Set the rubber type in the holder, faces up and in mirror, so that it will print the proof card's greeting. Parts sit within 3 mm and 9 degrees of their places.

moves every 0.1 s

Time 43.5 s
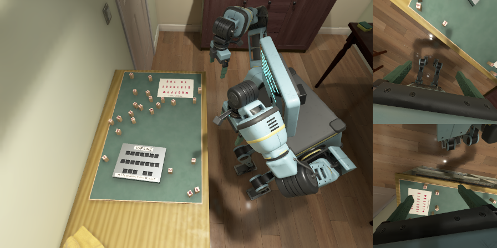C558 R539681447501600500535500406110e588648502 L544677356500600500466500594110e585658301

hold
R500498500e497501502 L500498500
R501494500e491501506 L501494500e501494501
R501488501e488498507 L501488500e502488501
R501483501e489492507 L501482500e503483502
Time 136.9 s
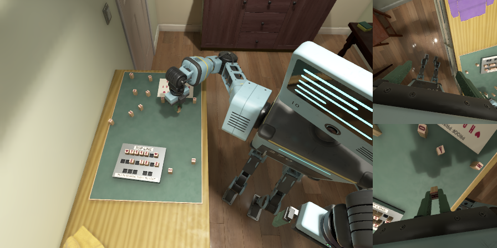C558 R489714409501600501574499567017e547678455 L564630260500600500416500554110e632611250

R465500439499477501500
R466499439499477501500
R467500439499477501500
R468501439500477500500
R470504441500478500500
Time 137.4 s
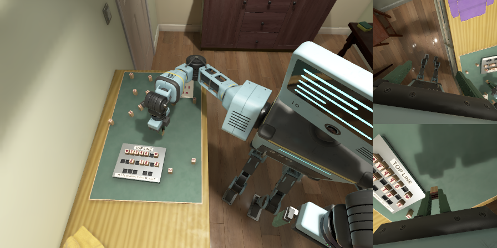C558 R471715375501600501538499593017e509673440 L564630260500600500416500554110e632611250

R473507446499480501500
R479508459499485501500
R485507472499490501500
R492505485499494501500
R497502494
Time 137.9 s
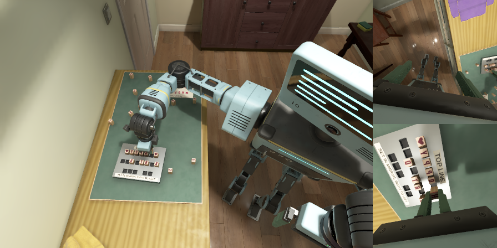C558 R460719355500600500513500599017e493667424 L564630260500600500416500554110e632611250

R499501499500499500500
hold
hold
R499503500
R498507500
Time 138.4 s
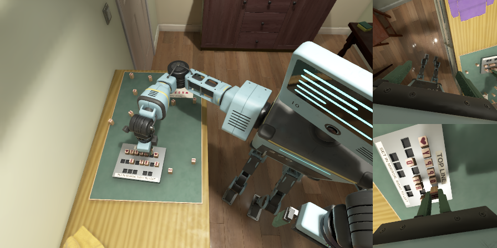C558 R460719355500600500512500599017e493667424 L564630260500600500416500554110e632611250

R499512500
R499515500
R500515500e501505499
R500514500
R500511500
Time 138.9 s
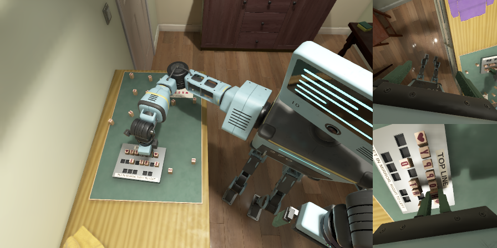C558 R460726355500600500512500599017e493669424 L564630260500600500416500554110e632611250

R499509501
R498507500
R498502500
hold
hold
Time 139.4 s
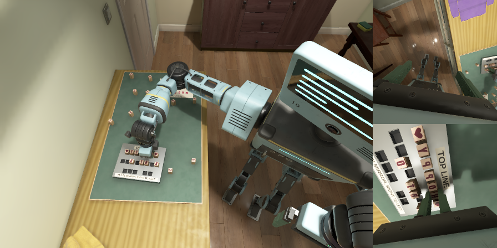C558 R460729355501600500512500599017e493669424 L564630260500600500416500554110e632611250

R498499500500500501514
hold
hold
hold
hold
hold
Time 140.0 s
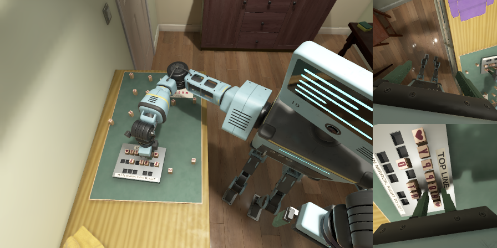C558 R460729355500600500512500599031e493669424 L564630260500600500416500554110e632611250

hold
R500495500
R500490501
R499485502500499500500
R498482505500497500500
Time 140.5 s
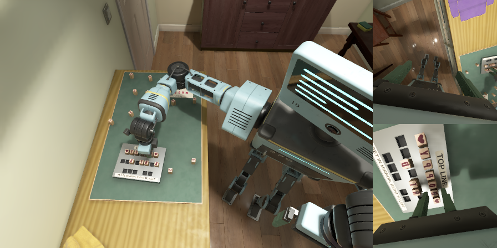C558 R459724355500600500511500599031e493669424 L564630260500600500416500554110e632611250

R492484514500493500500
R486489526500488500500
R478494539500481500500
R472499550500476500500
R470501555501473501500e516504517
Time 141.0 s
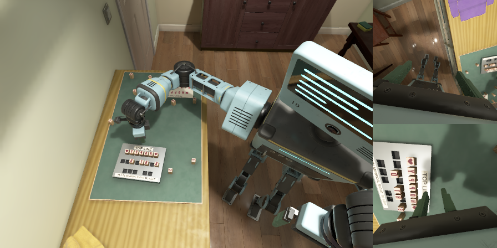C558 R449720375500600500478501598031e499673431 L564630260500600500416500554110e632611250

R469501556501472501500
R468501557500471501500
R468502557500471501500
R470505554501473501500
R472508549501476501500
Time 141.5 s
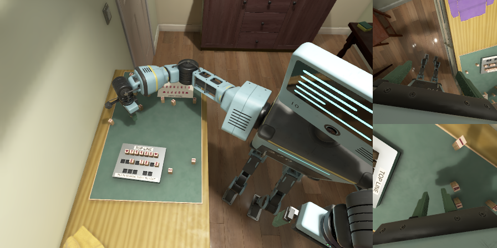C558 R434721403500600500436501577031e504674435 L564630260500600500416500554110e632611250

R478509538501481501500
R485508527501486501500
R491505514501492501500
R495503505500496501500
R498502501500499500500
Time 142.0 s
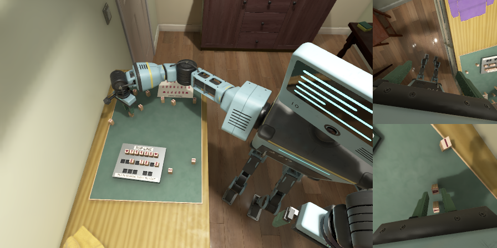C558 R427724417500600500420500560031e502673433 L564630260500600500416500554110e632611250

hold
hold
hold
R501504501
R501508502500501500500
R500511501
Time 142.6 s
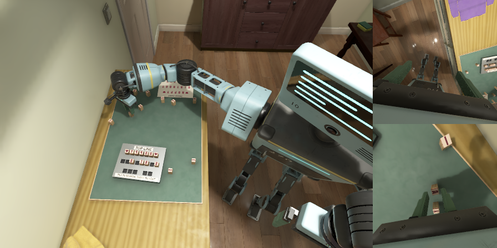C558 R427726417500600500421500561031e502673433 L564630260500600500416500554110e632611250

R500512500
R500510500
R500506500
R500503500
hold
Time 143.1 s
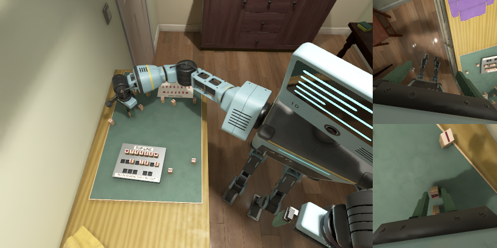C558 R427731417500600500421500561031e502674433 L564630260500600500416500554110e632611250

hold
R500500500500500500469
hold
hold
hold
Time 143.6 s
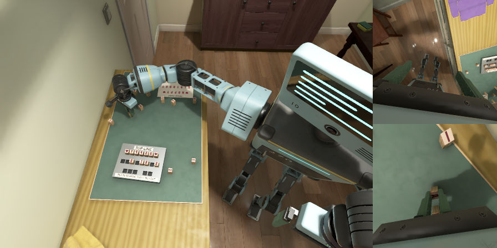C558 R427731417500600500421500561017e502674433 L564630260500600500416500554110e632611250

hold
hold
R500494498500501500500
R500487494500503500500
R502479483500507500500
R503474470500512500500
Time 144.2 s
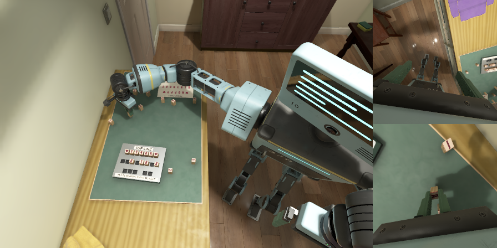C558 R427726413500600500424500565017e502673433 L564630260500600500416500554110e632611250

R504473456500519500500
R505475444500524499500
R506482437500526499500e482488481
R506491435500528499500e481486478
R507498435499528499500
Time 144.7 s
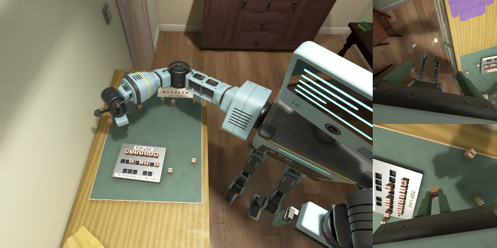C558 R430715379500600501465499594017e493668425 L564630260500600500416500554110e632611250

R506501436499528500500
R505503438499527500500
R505506444500525499500
R505508457500519499500
R503507470499513500500
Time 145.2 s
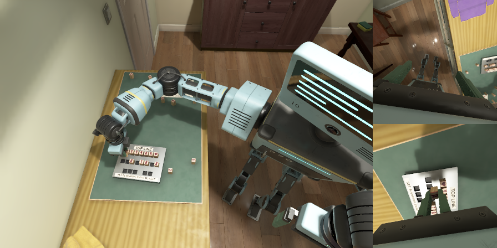C558 R432718350500600501507499600017e484662408 L564630260500600500416500554110e632611250

R501505483499508501500
R501502493
R501500498500501500500
R500500500
hold
hold
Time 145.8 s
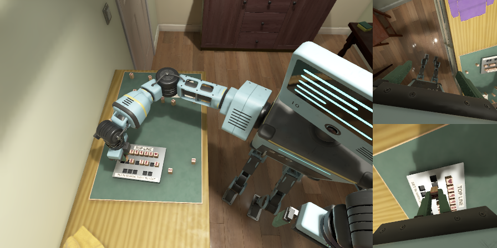C558 R432719347500600500513500599017e482661406 L564630260500600500416500554110e632611250

R500503501
R500508501
R500512500
R500515500
R500516500
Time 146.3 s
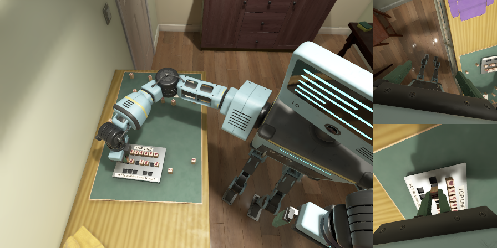C558 R432722347500600500512500599017e482661405 L564630260500600500416500554110e632611250

R499515500
R499512500
R500509500
R500504500
hold
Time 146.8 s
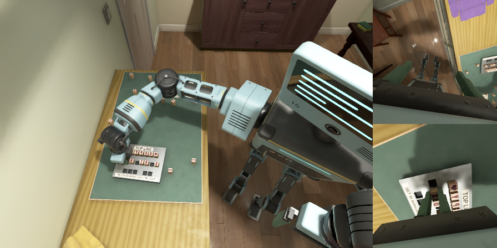C558 R432729347500600500512500599017e482662405 L564630260500600500416500554110e632611250

hold
R500501500500500500514
hold
hold
hold
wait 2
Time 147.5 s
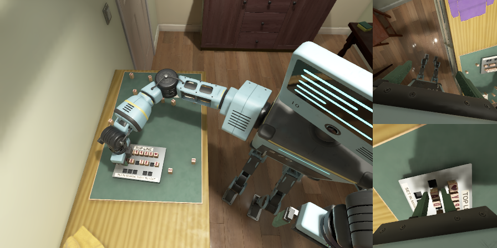C558 R432729347500600500512500599031e482662405 L564630260500600500416500554110e632611250

R500495500
R500489500
R500484502500502500500
R500481506500504500500
R501483516500512500500
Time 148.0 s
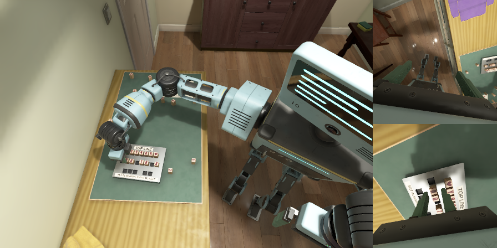C558 R432722349500600500518500598031e483661406 L564630260500600500416500554110e632611250

R502489529500522499500
R503495543500533499500
R503499554500541499500
R503500560500545500500
R504500561500547500500e526518534
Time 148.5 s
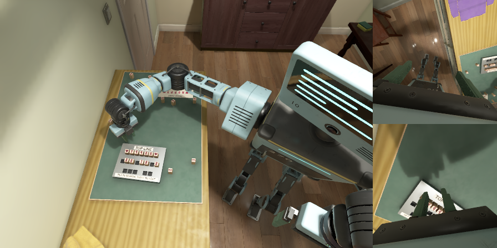C558 R434720376500600500578500563031e492669423 L564630260500600500416500554110e632611250

R504501561500547499500e526513530
R504501562500547499500
R504502562500548499500
R503503561500547499500
R503505559500545499500
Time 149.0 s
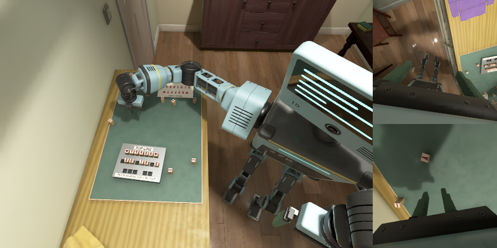C558 R437720410500600499597500477031e507677437 L564630260500600500416500554110e632611250

R503507553500541500500
R503509541501532500500
R502508528501522500500
R500505515500512500500
R500503507500505500500
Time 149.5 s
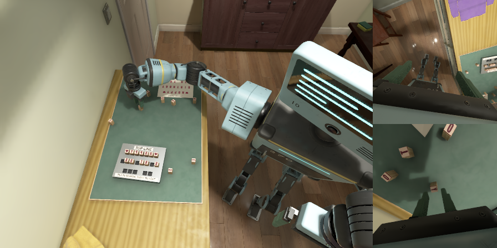C558 R438724427500600499577500437031e513681441 L564630260500600500416500554110e632611250

hold
hold
hold
R500504500
R501508501
R501511502500499500500
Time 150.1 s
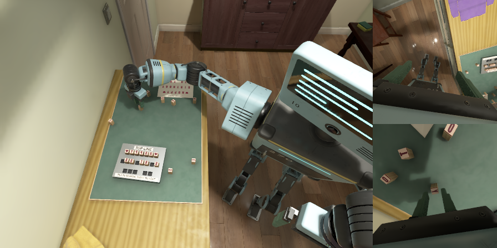C558 R439726428500600500577500436031e514682441 L564630260500600500416500554110e632611250

R501512501
R500510500
R500507500
hold
R500501500
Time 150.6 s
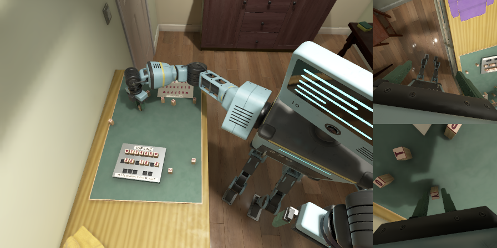C558 R439731428500600500578500437031e514683441 L564630260500600500416500554110e632611250

R500500500500500500469
hold
hold
hold
hold
hold
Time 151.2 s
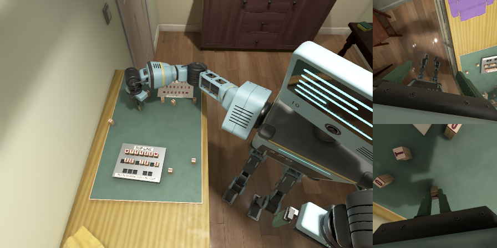C558 R439731428500600500578500437017e514683441 L564630260500600500416500554110e632611250

R500494498500499500500
R499487494500496500500
R498479484500488500500
R496474472500478500500
R494473457501467500500
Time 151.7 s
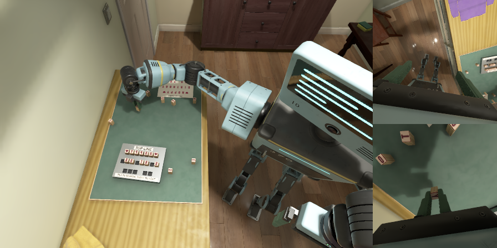C558 R438721419500600500591500459017e511680440 L564630260500600500416500554110e632611250

R493475446501459500500
R491482440500455500500
R491491438500453500500
R491497438500453501500
R492499439499453501500
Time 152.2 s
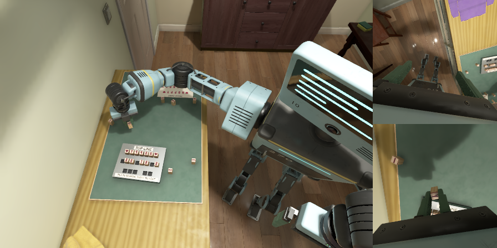C558 R433714389500600501594500535017e497672428 L564630260500600500416500554110e632611250

R492500439499453500500
R491501439500453500500
R491504441500455501500
R493507446500459501500
R495508459500468501500
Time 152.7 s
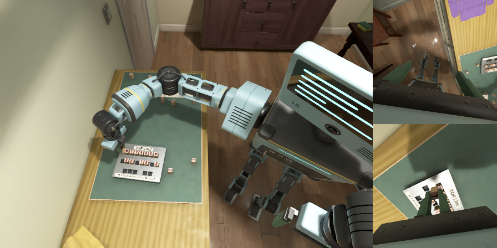C558 R428717354500600501528499596017e484661409 L564630260500600500416500554110e632611250

R496507472499478501500
R497505485499488500500
R499503494499495500500
hold
R500500500
